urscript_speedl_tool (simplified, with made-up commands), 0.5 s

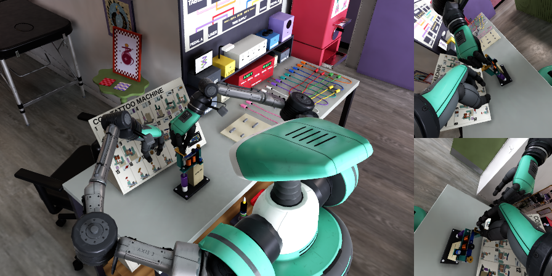R -79 839 936, -4 100 -2, -80 -4 -60, 0, tips 5 38 125, 25 55 126, 6 44 72, -10 41 64, -21 41 57. L -170 810 870, 0 100 0, -61 0 -80, 12, tips 15 -28 124, 15 -66 126, 7 -43 74, -10 -41 66, -21 -39 59. Base. Camera 1950, 0 65 76, 100 0 0

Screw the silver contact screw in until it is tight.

right: speedl(in_tool([0.000, 0.000, 0.000, 0.00, 0.00, 0.00]), a=5)
right: rq_move(255)
right: set_thumb([0.011, 0.000, -0.004])
right: set_index([-0.007, 0.002, -0.001])
right: set_middle([0.000, 0.000, 0.000])
right: set_ring([0.000, 0.000, 0.000])
right: set_little([0.000, 0.000, 0.000])
left: speedl(in_tool([0.000, 0.000, 0.000, 0.00, 0.00, 0.00]), a=5)
left: rq_move(223)
left: set_thumb([0.000, 0.000, 0.000])
left: set_index([0.000, 0.000, 0.000])
left: set_middle([0.000, 0.000, 0.000])
left: set_ring([0.000, 0.000, 0.000])
left: set_little([0.000, 0.000, 0.000])
set_base([0.000, 0.000, 0.000])
